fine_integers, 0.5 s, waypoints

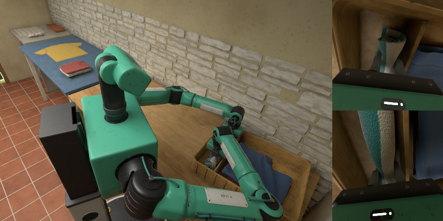R 537 -30 43, 0 0 -100, 49 -87 0, 29. L 700 61 46, 1 -1 -100, 50 -87 1, 28. Base. Camera -3 -539 915, 33 71 -62, 92 -39 4
53714,-3003,4290,-30343,-8007,-29,2880,69998,6123,4634,30264,8019,151,2762,0,0,0

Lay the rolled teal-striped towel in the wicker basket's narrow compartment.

53723,-2971,3563,-30351,-7997,-41,2814,69986,6177,3873,30263,8019,167,2705,-12,1,-3
